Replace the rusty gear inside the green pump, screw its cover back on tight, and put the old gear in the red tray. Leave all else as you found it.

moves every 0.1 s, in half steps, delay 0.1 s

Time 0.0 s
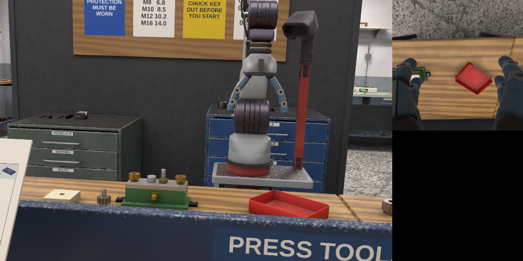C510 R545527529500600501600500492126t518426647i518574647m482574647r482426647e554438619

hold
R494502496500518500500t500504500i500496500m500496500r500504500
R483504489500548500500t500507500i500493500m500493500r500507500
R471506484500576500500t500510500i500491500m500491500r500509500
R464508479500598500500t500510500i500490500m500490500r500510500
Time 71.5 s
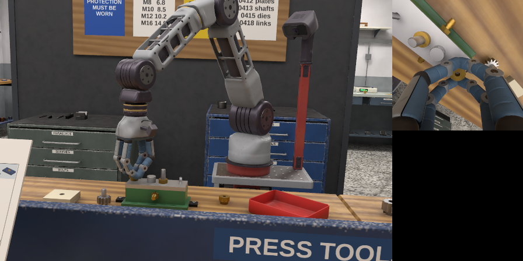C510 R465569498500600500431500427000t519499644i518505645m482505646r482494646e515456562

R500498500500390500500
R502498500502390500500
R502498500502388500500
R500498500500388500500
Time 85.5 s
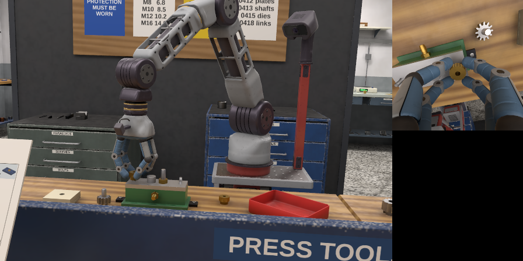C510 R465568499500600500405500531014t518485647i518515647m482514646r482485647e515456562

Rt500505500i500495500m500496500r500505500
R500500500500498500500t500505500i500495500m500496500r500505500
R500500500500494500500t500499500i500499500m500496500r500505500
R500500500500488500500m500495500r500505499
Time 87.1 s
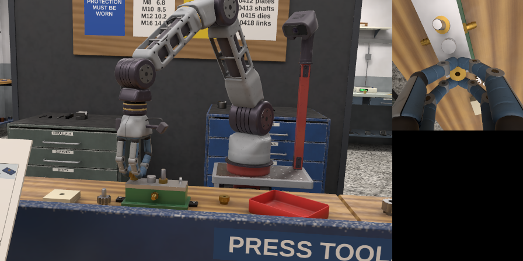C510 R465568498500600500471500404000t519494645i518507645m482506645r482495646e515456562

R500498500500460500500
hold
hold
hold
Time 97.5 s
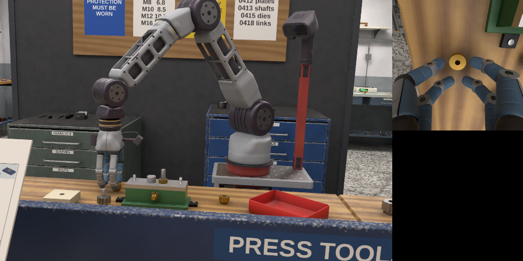C510 R445581520500600500499500400042t518471646i518529646m482518646r482484646e502460567

R536426477t500489500i500511500m500516500r500483500
R562430459500502500500t500489500i500512500m500513500r500486500
R583444447500504500500i500508500m500509500r500491500
R596464438500506500500t500497500i500504500
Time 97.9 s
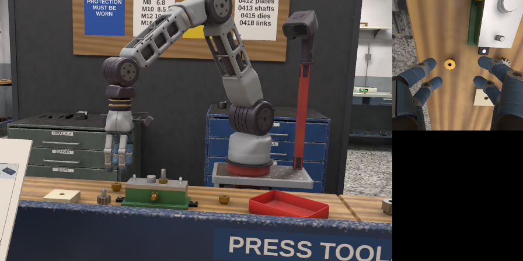C510 R455566513500600500498500400070t518457646i518542646m482537647r482463646e511454570

R600480436500506500500t500501500i500499500
R594502438500506500500t500502500
R581520447498504498500t500503500i500497500r500499500
R551538466498502498500
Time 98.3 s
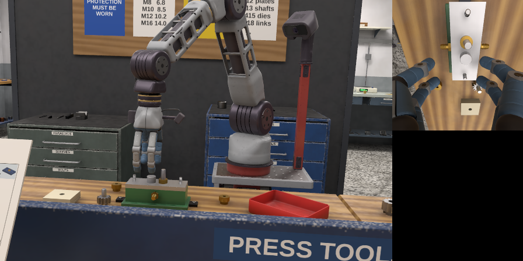C510 R475563500499600500493500400070t518457646i518543646m482541647r482460646e521451567

R523546488
R504540496
R500528500
R500514500
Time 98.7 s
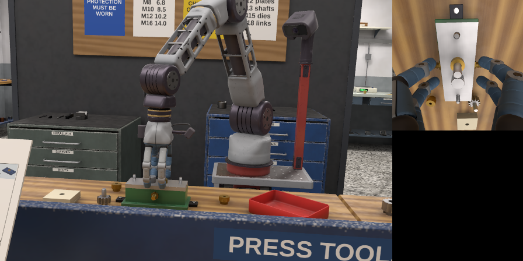C510 R480572497500600500493500400067t518458646i518541646m482541647r482459646e522453562

R500504500
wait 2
Rt500504500i500496500m500497500r500504500
Rt500505500i500495500m500495500r500505500
Rt500505500i500495500m500495500r500505500
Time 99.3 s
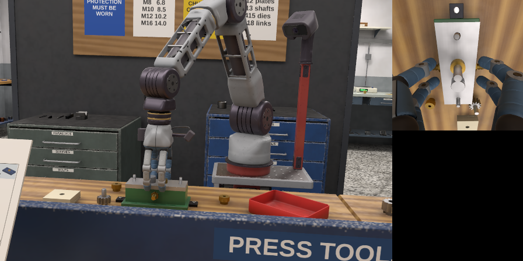C510 R480573497500600500493500400065t518459646i518540646m482540647r482460646e521454561

Rt500505500i500495500m500495500r500505500
Rt500505500i500495500m500495500r500505500
Rt500501500i500501500m500499500r500500501
Rt500512498i500481496m500481496r500518496
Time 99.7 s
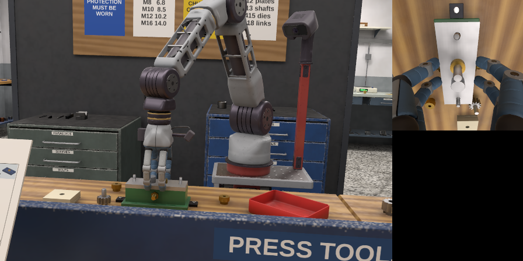C510 R480573497500600500493500400054t518466646i518536646m482535647r482465647e521454561

Rt500525493i500463488m500463488r500537488
Rt500535487i500451478m500451478r500549477
Rr500548478
R500490500m500453478
R500476500
R500462500
R500454500
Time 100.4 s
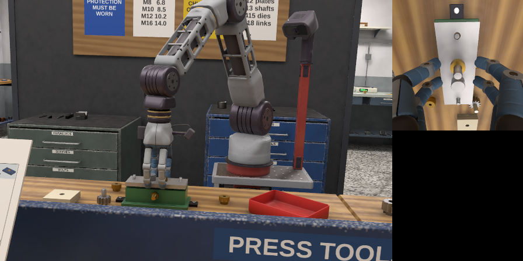C510 R480572497500600500493500400051t518467646i518534646m482534646r482467646e522453562

R500452500
R500452500
R503458492
R510464477
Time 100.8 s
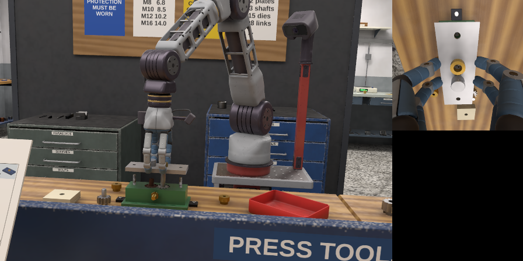C510 R480561497500600500493500400051t518467646i518534646m482534646r482467646e524451566

R520480454
R532502432
R537524421
R537540421500502500500
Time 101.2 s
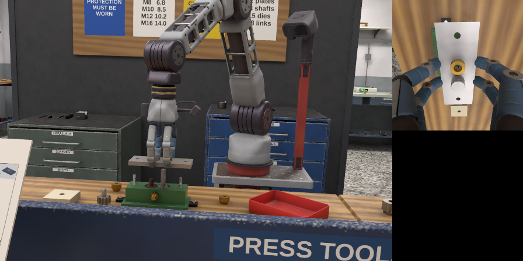C510 R483557490500600500493500400051t518467646i518534646m482534646r482467646e526452562

R532556428
R527570440
R518574455
R512570473
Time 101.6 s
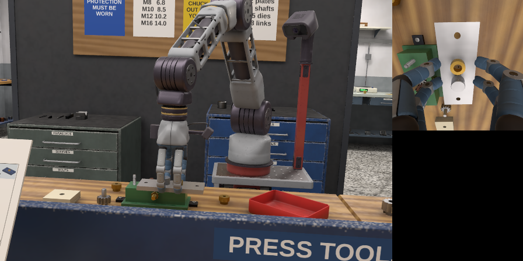C510 R491569473500600500492500400051t518467646i518534646m482534646r482467646e525461548

R505554488
R502534496
R500516500
R500506500
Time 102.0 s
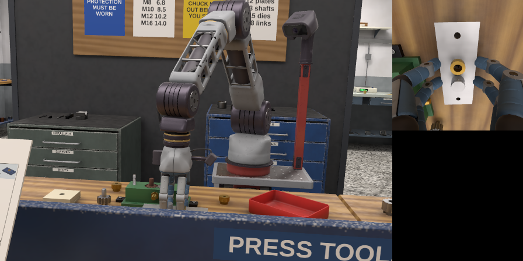C510 R493581469500600500492500400051t518467646i518534646m482534646r482467646e524467541

hold
hold
hold
R500502500
R500508500
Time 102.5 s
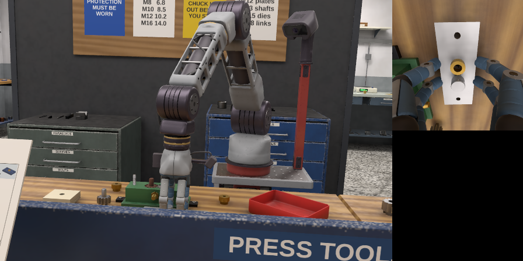C510 R493582469500600500492500400051t518467646i518534646m482534646r482467646e524467541

R500512500
R500510500
hold
hold
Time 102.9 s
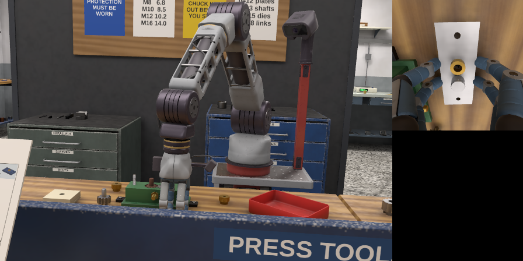C510 R493584469500600500492500400051t518467646i518534646m482534646r482467646e523468540

R500502500500498500500t500526492i500462487m500462486r500537486
Rt500509498i500486497m500486497r500514497
Rt500499500i500500501m500500501r500500501
Ri500501500m500501500
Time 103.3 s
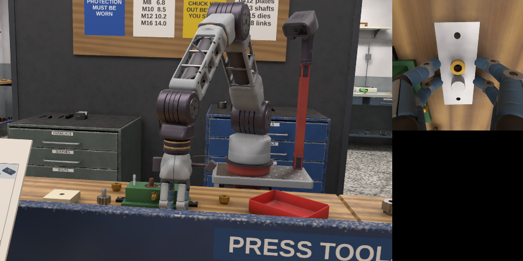C510 R493585469500600500493500400053t518466646i518535646m482535647r482466646e523468540

R500500500r500499500
Rt500500499
R500498500500502500500t500497500i500501500m500501500r500497500
R500494500t500496500i500503500m500503500r500495500
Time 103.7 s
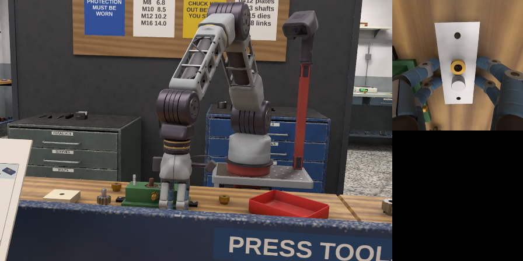C510 R493584469500600500493500400057t518464646i518537647m482537647r482464647e523468540

R500478500i500504500m500503500r500496500
R498460504i500502500r500498500
R493438513
R482422525
